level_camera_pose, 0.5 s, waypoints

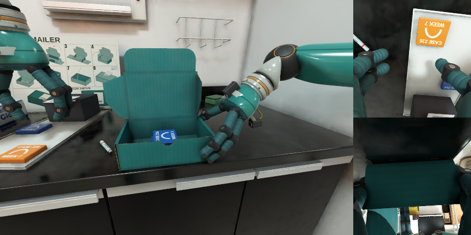R 54 153 289, -73 67 -13, 17 0 -98, 112, tips 0 -66 147, 12 60 149, -12 65 148. L -285 93 280, 0 100 5, -100 1 -7, 66, tips 0 42 145, 12 -41 146, -12 -41 147. Base. Head -3 20. Camera 181, 0 34 94, 100 0 0
R514538322427567487517500402112t500500500i500500500m500500500 L429523320500600505400501493066t500500500i500500500m500500500 B500500500 E500500

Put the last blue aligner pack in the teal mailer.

R514538322428568487517500402097t500520504i500473502m500484504 L398532343500600505400500496067
